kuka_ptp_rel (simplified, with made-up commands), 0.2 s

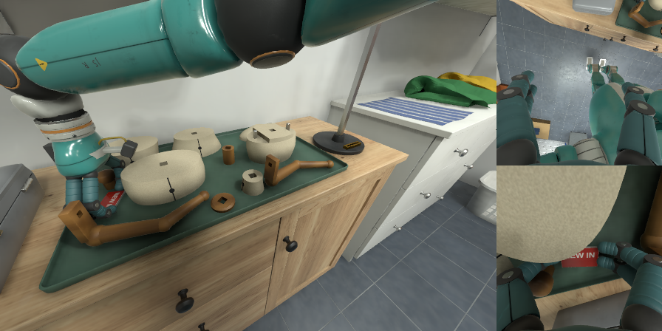R joints 80 11 -68 46 -107 81 77, 539 16 808, 0 1 -100, -89 45 1, 48, tips 0 -33 131, 12 32 132, -12 32 132. L joints 105 93 -54 126 -50 108 -24, 266 272 1198, 0 0 -100, 0 -100 0, 126, tips 0 75 145, 12 -74 147, -12 -74 147. Torso joints 487. Base. Head -38 34. Camera 178 -54 1062, 65 -51 -57, -61 -79 0

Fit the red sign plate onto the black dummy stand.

R: PTP_REL {A1 0.01, A2 0.07, A3 0.00, A4 0.16, A5 -0.02, A6 0.03, A7 0.09}
R: GRIP(33.0)
R: SET_thumb({thumb_x 0.0, thumb_y 1.9, thumb_z -2.4})
R: SET_index({index_x 0.0, index_y -0.9, index_z -2.0})
R: SET_middle({middle_x 0.0, middle_y -2.3, middle_z -1.9})
